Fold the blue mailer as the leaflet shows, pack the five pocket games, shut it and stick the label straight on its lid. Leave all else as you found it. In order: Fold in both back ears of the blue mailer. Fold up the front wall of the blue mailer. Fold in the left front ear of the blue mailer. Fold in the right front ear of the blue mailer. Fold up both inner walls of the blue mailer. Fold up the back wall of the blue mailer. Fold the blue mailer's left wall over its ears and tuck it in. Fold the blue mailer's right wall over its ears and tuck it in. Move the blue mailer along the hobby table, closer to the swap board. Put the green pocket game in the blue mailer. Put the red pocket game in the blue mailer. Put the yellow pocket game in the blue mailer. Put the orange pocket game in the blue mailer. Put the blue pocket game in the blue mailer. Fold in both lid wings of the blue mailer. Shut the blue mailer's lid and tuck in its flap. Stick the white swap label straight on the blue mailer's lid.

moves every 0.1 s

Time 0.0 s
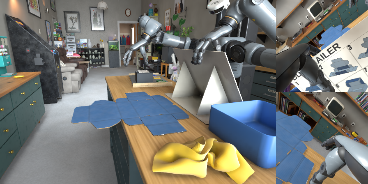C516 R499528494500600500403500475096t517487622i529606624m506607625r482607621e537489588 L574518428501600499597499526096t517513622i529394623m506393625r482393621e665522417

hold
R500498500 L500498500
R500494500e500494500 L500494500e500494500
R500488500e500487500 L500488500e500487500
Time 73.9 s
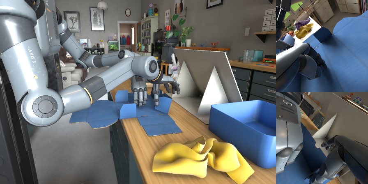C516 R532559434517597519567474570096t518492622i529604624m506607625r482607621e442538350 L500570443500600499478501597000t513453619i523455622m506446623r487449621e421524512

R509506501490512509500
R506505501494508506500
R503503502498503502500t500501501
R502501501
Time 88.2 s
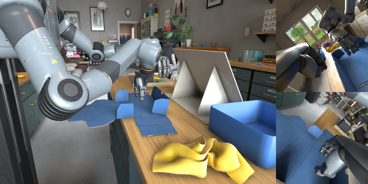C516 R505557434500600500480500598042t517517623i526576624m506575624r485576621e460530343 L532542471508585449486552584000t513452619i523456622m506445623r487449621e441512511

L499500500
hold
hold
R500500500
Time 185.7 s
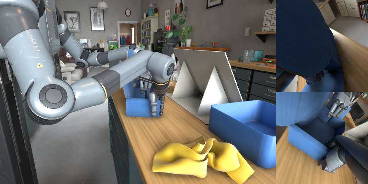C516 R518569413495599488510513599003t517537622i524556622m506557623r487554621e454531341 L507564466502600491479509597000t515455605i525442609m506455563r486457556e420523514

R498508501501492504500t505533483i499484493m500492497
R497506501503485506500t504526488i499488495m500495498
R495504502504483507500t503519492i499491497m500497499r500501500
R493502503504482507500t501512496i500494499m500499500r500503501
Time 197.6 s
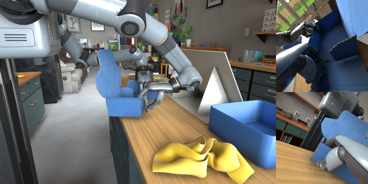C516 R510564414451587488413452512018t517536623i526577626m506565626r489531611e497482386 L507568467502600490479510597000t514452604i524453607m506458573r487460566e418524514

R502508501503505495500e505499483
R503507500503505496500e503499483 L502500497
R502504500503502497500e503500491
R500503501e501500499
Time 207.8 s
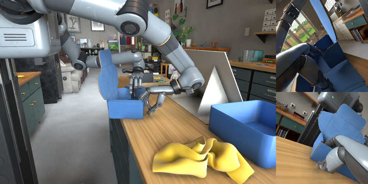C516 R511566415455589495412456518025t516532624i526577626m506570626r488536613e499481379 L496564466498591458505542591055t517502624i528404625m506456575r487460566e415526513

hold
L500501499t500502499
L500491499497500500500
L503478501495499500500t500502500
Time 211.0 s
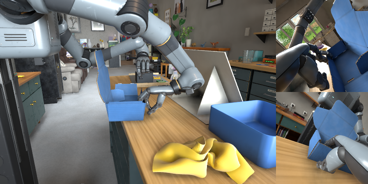C516 R511566414455589495412456517026t516532624i526577626m506572626r488535614e499481379 L504543462502590457494543590022t517480608i526428609m506456575r487460566e419523514

L475501493512490502500t501500500i500501500m500501500r500500501
L473503493512491502500t500500501i500501500m500501500
L469506494512492502500t500499500i500501501m500500501r500500501
L467510495513493502500t500498499i500503499m500499500
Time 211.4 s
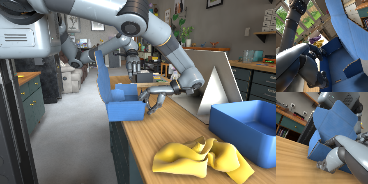C516 R511566415455589495412456518026t516532624i526577626m506572626r488535614e499482379 L494544460504596473481527594018t518478608i526430609m506457575r487460567e406523519

L466513496514494503500t501489496i499512495m500500498r500500497
L467514497513494503500t500498499i500502499m500500499r500500499
L480517498508496502500t499501501i500497502
L493518499t499505502m500500501r500500501
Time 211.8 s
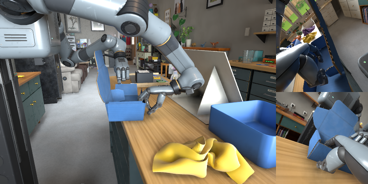C516 R511566414455589495412456517026t516532624i526578626m506572626r488535614e499482379 L479550459502600493471508595011t518473606i526435607m506456574r487460566e395522522

Rr500501500 L500512500
L501504500
hold
hold
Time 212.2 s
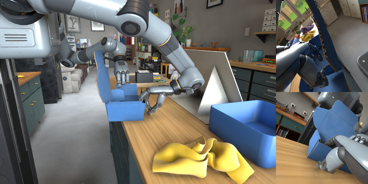C516 R511566414455589495412456518026t516532624i526578626m506572626r488536613e499481379 L479554459502600493471507595016t517476607i526432609m506457575r487460566e395522521

Rm500501500 L500508497500501500500
L501517495500502500500
L501517496
L501513498
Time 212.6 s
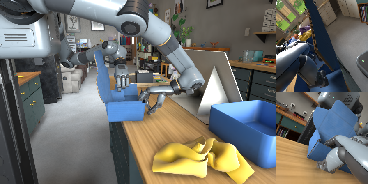C516 R511566414455589495412456518026t516532624i526578626m506573626r488536614e499481379 L479559458502600493473507596016t517476607i526432609m506456575r487460566e395524520

L500509500
L499506500
L500504500
L500501500
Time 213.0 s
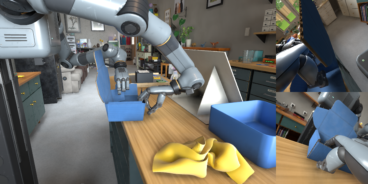C516 R511566414455589495412456518026t516532624i526578626m506573626r488536614e499481379 L479562458502600493473507596016t517476607i526432609m506457574r487460566e394524519

hold
hold
Lt500497500i500503500
Lt500495500i499505500
hold
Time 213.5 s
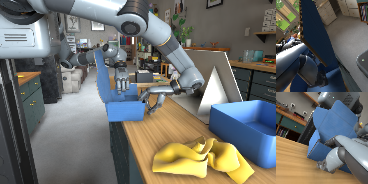C516 R511566414455589495412456518026t516532624i526578626m506573626r488536614e499481379 L479562458502600493473507596012t517474608i526434609m506456575r487460566e394524520

Li499505500
Li499505500
Lt500499500i499505500
Lt500498500i499505500
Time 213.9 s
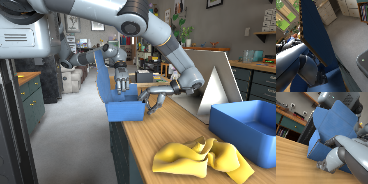C516 R511566414455589495412456518026t516532624i526578626m506573626r488536614e499481379 L479562458502600493473507596006t517471608i525440609m506456575r487460566e394524520

Lt500497500i499505500
Lt500497500i499505500
Lt500496500i499505500
Lt500496500i500505500
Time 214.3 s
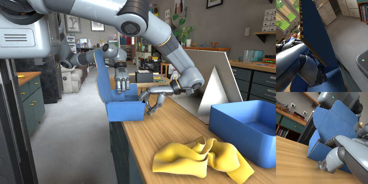C516 R511566414455589495412456518026t516532624i526578626m506573626r488536614e499481379 L479562458502600493473507596000t517467608i525446609m506456575r487460566e394524520

Lt500496500
Lt500499500
Lt501492496i499508494m500500499r500500499
Lt503483490i499516487m500500497r500500497
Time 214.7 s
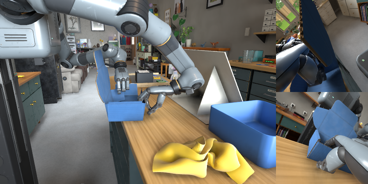C516 R511566414455589495412456518026t516532624i526578626m506573626r488536614e499481379 L479562458502600493473507596000t517464607i524450609m506456574r487460566e394524520

Lt504477485i498521481
Rm500499500 Li498520483m500500497r500500497
Ri500499500m500499500 Lt505477486i499521482m500500497r500500497
Lm500500497
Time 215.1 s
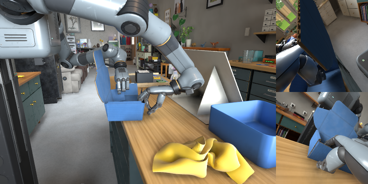C516 R511566415455589495412456518027t516532624i526578626m506573626r488536614e499481379 L479562457502600493472507596000t517463607i524450609m506456570r487460562e394524519

L500500500m500500497r500500497
Rm500500499 L502502500m500500497r500500497
R500498499 L504503500
R500493499 L504504501m500500497r500499498
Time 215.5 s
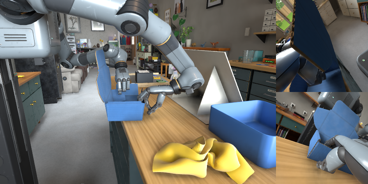C516 R511565414455589495412456518027t516532624i526578626m506573625r488536614e499481378 L480562457502600493473507596000t517463607i524450609m506456567r487460558e395524519

R500486500e504493487 L503504501
R500479500500501497500e506483476
R500474499500502494500e506475469 Lm500499498r500499499
R500468499500504490500m500500501e504469461
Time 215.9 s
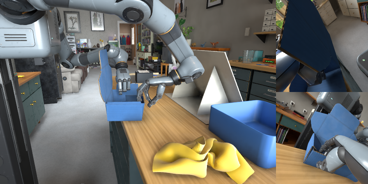C516 R511556414461592496409462520027t516532624i526578626m506573625r488536614e501474369 L481563457502600493473507596000t517463607i524450609m506456564r487459557e396524519

R499467499500507489500e500471455
R499476502499512492500e497483463
R499486505498516495500e497492471
R500492506498517496500
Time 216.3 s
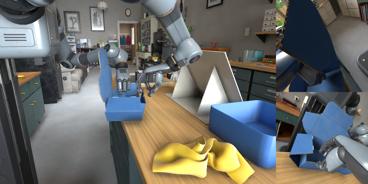C516 R511547415473596500411475538027t516532624i526577626m506574626r488536614e500465353 L481563457502600493473507596000t517463607i524450609m506455563r487458557e396524519

R499493506498517496500
R497494506498517496500
R495494506498517496500
R493495506498517496500
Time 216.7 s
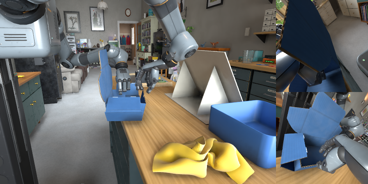C516 R510544418479598502422482560027t516532624i526577626m506574626r488536614e498460344 L481563457502600493473507596000t517463607i524450609m506455563r487458557e396524519

R492497506498517496500e493486484
R491498506499517496500e492484485
R489498506498517496500
R488499506498517496500
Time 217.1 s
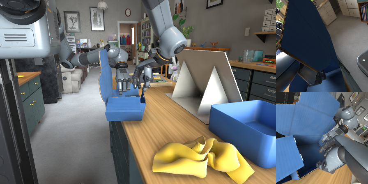C516 R506543421486599504440489579027t516532624i526577626m506574626r488536614e495453338 L481563457502600493473507596000t517463607i524450609m506455563r487458557e396524519

R488500507498517496500
R488500507498516495500
R488499507498516495500e494477500
R487499508498517496500
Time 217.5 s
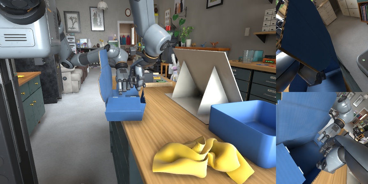C516 R501543424494600503461495592027t516532624i526577626m506574626r488536614e492445335 L481563457502600493473507596000t517463607i524450609m506455563r487458557e396524519

R487500508498517496500
R485501508498517496500
R487500507498515496500
R494499503498509497500
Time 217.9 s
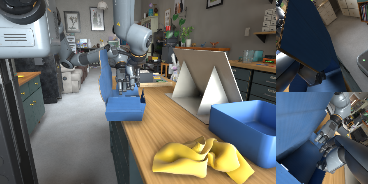C516 R495543427500600500483499599027t516532624i526577626m506574626r488536614e489428348 L481563457502600493473507596000t517463607i524450609m506455563r487458557e396524519

hold
hold
hold
hold
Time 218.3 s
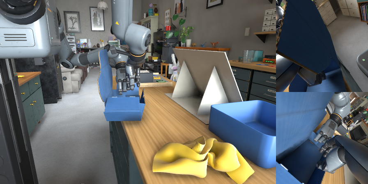C516 R495543427500600500485500599027t516532624i526577626m506574626r488536614e488424352 L481563457502600493473507596000t516463607i524450609m506455563r487458557e396524519

hold
hold
R500499501
hold
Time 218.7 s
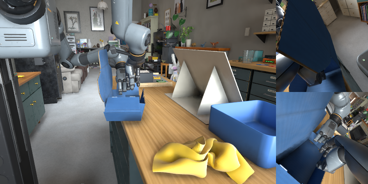C516 R495543427500600500484500599027t516532624i526577626m506574626r488536614e488424352 L481563457502600493473507596000t516463607i524450609m506455563r487458557e396524519

R500500500
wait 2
R499516501500502500500t501501500i499494499m500496499r499507504
R497531502500504500500t501505500i499490499m500492499r499515507
R497538502i499491499
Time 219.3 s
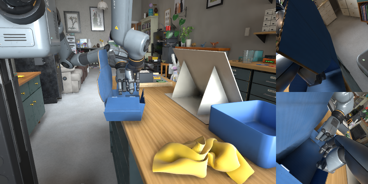C516 R495548427500600500486500599024t517533624i526574625m506571625r488540616e490425360 L481563457502600493473507596000t516463607i524450609m506455563r487458557e396524519

R499538501t500505500i499493499m500494499
R500535500501500500500t500504500i499494500m500494500
R501532499t500504500i500495500m500494500
R500525500t500504500i500495500m500495500e508521510
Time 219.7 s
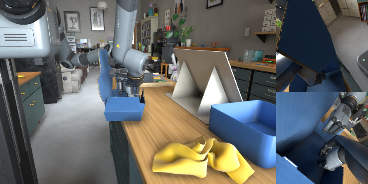C516 R494565428500600500488500599007t517539624i525564625m506562625r487551621e496436370 L481563457502600493473507596000t516463607i524450609m506455563r487458557e396524519

R501517501i499494500m500494500e505515506 L501502501
R505509502m500494500e503509500 L504502502500499500500
R509505503500499500500i499495500m500494500e503508494 L509502503500498500500
R518505506500498500500i499494500m500494500e505515483 L517501506500498500500
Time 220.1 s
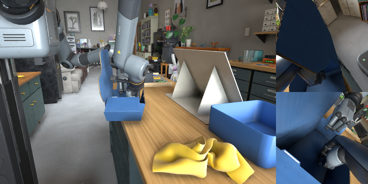C516 R495569428500600500488500599000t519541624i525559625m506556625r487551621e497440370 L481563458502600493472507596000t516463607i524450609m506455563r487458557e397524519

R526505510500497500500i499494500 L524501508500497500500
R531505511500496500500t499508497i500496498m500497498 L527502508500496500500
R533505510501496500500t500521492i499490495m500495497 L527502509500496500500
R533505509501497499500t503533483i499483491m500491495 L526501509500496500500
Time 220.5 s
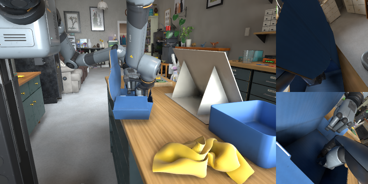C516 R506569433500600500482500598000t518543623i524554624m506550624r487551621e500454354 L492563462502600493467507594000t516463607i524450609m506455563r487458557e404524518

R531504507500497499500t505539476i498477488m500489494 L524501507500496500500
R523503506t506536477 L518501506t507477485r500499499
R516503504500499500500t506535478 L512501505
L506501503500499499500
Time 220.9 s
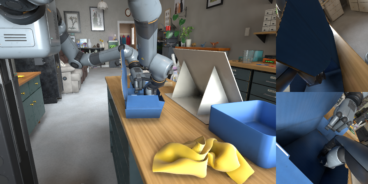C516 R516569436500600500478500598000t516548622i524554624m506549623r487551621e500464350 L500563464502600493464507593000t516463607i524450609m506455563r486457556e410524517

R504503500
hold
hold
R498497499
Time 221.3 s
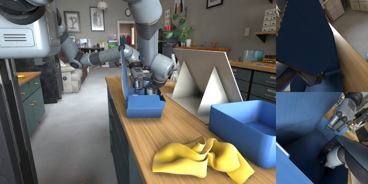C516 R516569436500600500478500598000t516548622i524554624m506549623r487551621e500465350 L500563465503600493463507593000t516463607i524450609m506455563r486457556e409524517

R495488499e499483499 L501502500
R494471500e497473495 L502503500
R494458499e494468490 L502503500
R497453493500504500500e490464484
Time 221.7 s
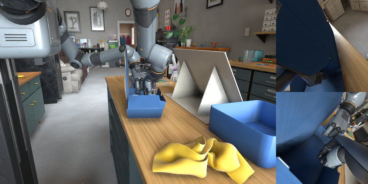C516 R514558436500600500479500598000t516548622i524554624m506549623r487551621e498455347 L501563465503600493463507593000t516463607i524450609m506455563r486457556e410524517

R500455485501508500500e485465477 Le500503497
R502460476504509501500e479475464
R503469468508509501500e474491452
R505482462512508502500e470510444
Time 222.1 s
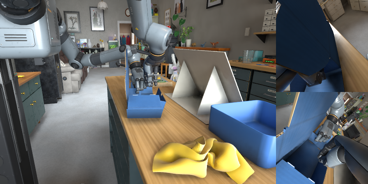C516 R514540426501600507491493599000t516548622i524554624m506549623r487551621e489444332 L501563465503600493463507593000t516463607i524450609m506455563r486457556e410525517

R505495459515506502500e468525446
R506504461516505501500e469529455
R506508466516504501500
R505511471517504501500
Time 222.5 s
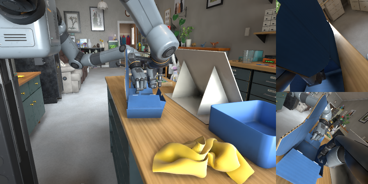C516 R517540411501595530500470595000t516548622i524554624m506549623r487551621e476455312 L501563464503600493463507593000t516463607i524450609m506455563r486457556e410524517

R504512476517503500500e479532479
R504512482515502500500e482534484
R504511486513502500500e481537486
R503511488512502500500e480541489
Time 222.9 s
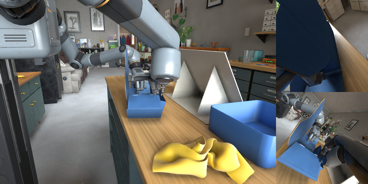C516 R518544403503586550503450586000t516548622i524554624m506549623r487551621e467469305 L501563464503600493463507593000t516463607i524450609m506455563r486457556e410525517

R503514486514502500500e476548491
R503517484516502499500e474553495
R504518482517502499500e475552501
R504517484516502500500e478546505
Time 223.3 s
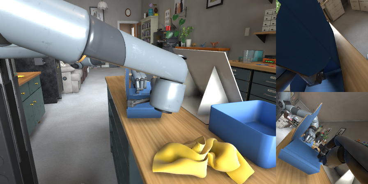C516 R519550396505573568504432573000t516548622i524554624m506549623r487551621e457490302 L501563465503600493463507593000t516463607i524450609m506455563r486457556e410524516

R502512491510502500500
hold
hold
hold
